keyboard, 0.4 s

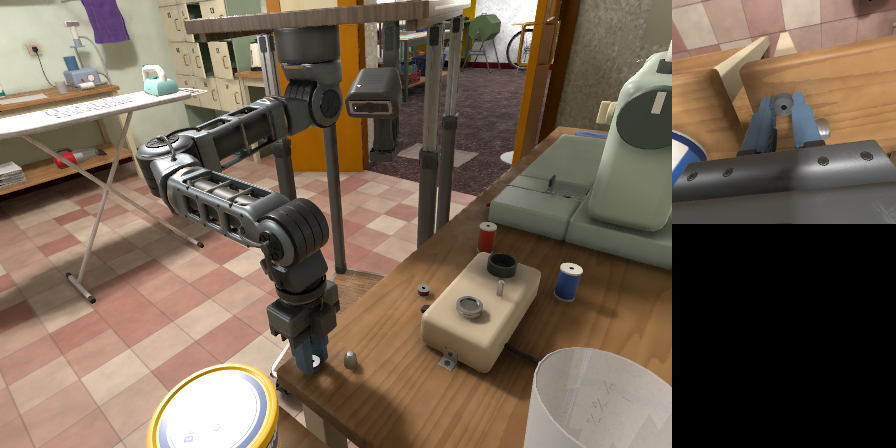R -70 462 413, 0 100 0, 65 0 76, 22. Camera 1370, -4 49 87, 100 7 0

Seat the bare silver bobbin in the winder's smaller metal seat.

> d1 r47 x22
